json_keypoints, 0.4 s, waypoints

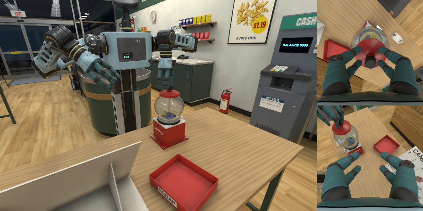R 514 -261 386, 36 64 -68, 87 -49 0, 46, tips 19 -31 131, 19 31 131, -19 31 131, -19 -31 131. L 475 16 320, 0 -1 -100, -61 79 -1, 37, tips 19 27 131, 19 -26 131, -19 -27 131, -19 27 131. Base. Camera 1100 -417 519, -78 49 -38, 53 85 -1
{"right": {"points": [470.7, -337.2, 467.4, 485.3, -244.5, 385.7, 542.3, -276.8, 385.5], "thumb": [18.6, -31.0, 131.0], "index": [18.6, 30.7, 131.0], "middle": [-18.6, 31.1, 131.0], "ring": [-18.6, -31.1, 130.7]}, "left": {"points": [474.9, 16.3, 440.1, 457.9, 37.9, 319.9, 492.4, -6.9, 320.3], "thumb": [18.6, 26.6, 131.1], "index": [18.6, -26.1, 131.2], "middle": [-18.6, -27.5, 131.0], "ring": [-18.6, 27.3, 131.3]}, "base": [0.0, 0.0, 0.000]}

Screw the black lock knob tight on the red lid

{"right": {"points": [470.7, -337.3, 467.5, 485.1, -244.6, 385.7, 542.4, -277.1, 385.5], "thumb": [18.6, -31.1, 131.0], "index": [18.6, 31.0, 131.1], "middle": [-18.6, 30.9, 131.0], "ring": [-18.6, -30.8, 130.6]}, "left": {"points": [485.2, 9.8, 440.7, 457.8, 16.5, 320.6, 513.2, 2.8, 320.7], "thumb": [18.6, 26.4, 130.9], "index": [18.6, -26.7, 131.3], "middle": [-18.6, -26.9, 131.2], "ring": [-18.6, 28.0, 131.5]}, "base": [-0.1, 0.1, 0.000]}
